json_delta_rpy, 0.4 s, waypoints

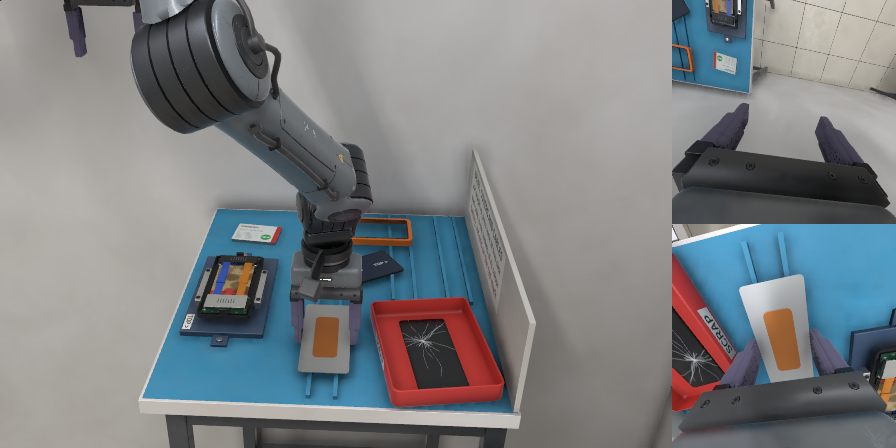R 72 -434 23, 0 0 -100, 0 100 0, 69. L 387 -65 340, 0 0 -100, 0 100 0, 94. Base. Camera -737 -472 655, 87 3 -49, 4 -100 2

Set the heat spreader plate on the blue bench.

{"right": {"position": {"x": 0.8, "y": 0.0, "z": -5.6}, "rotation": {"roll": -0.1, "pitch": 0.0, "yaw": 0.0}, "grip": 0.86}, "left": {"position": {"x": 0.2, "y": -0.2, "z": -0.3}}, "base": {"forward": -0.1, "left": -0.1, "turn_left": 0.0}}
